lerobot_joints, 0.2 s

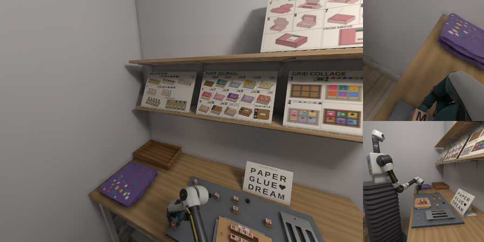R joints 16 -5 94 30 -92 -41, 458 -88 50, -17 13 -98, 62 78 0, 7, tips 15 30 124, 16 60 125, 6 44 70, -9 40 61, -21 39 56. Torso joints 456. Base. Camera 81 -27 757, 90 -24 -37, -26 -96 0
{"j1.pos": 15.9, "j2.pos": -4.9, "j3.pos": 93.7, "j4.pos": 30.1, "j5.pos": -92.2, "j6.pos": -40.8, "grip.pos": 7, "thumb_x.pos": 15.2, "thumb_y.pos": 30.3, "thumb_z.pos": 124.0, "index_x.pos": 16.3, "index_y.pos": 60.2, "index_z.pos": 125.3, "middle_x.pos": 6.4, "middle_y.pos": 43.5, "middle_z.pos": 70.0, "ring_x.pos": -9.5, "ring_y.pos": 40.3, "ring_z.pos": 61.4, "little_x.pos": -20.5, "little_y.pos": 39.4, "little_z.pos": 55.7, "t1.pos": 455.7, "forward.pos": 0.0, "left.pos": 0.0, "turn_left.pos": 0.0}

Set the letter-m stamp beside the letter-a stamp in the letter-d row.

{"j1.pos": 16.4, "j2.pos": -5.0, "j3.pos": 96.5, "j4.pos": 30.1, "j5.pos": -94.9, "j6.pos": -39.1, "grip.pos": 0, "thumb_x.pos": 16.3, "thumb_y.pos": 43.6, "thumb_z.pos": 120.2, "index_x.pos": 17.9, "index_y.pos": 48.0, "index_z.pos": 121.3, "middle_x.pos": 6.4, "middle_y.pos": 43.5, "middle_z.pos": 67.0, "ring_x.pos": -9.5, "ring_y.pos": 40.3, "ring_z.pos": 58.4, "little_x.pos": -20.5, "little_y.pos": 39.4, "little_z.pos": 53.7, "t1.pos": 455.7, "forward.pos": 0.0, "left.pos": 0.2, "turn_left.pos": 0.0}
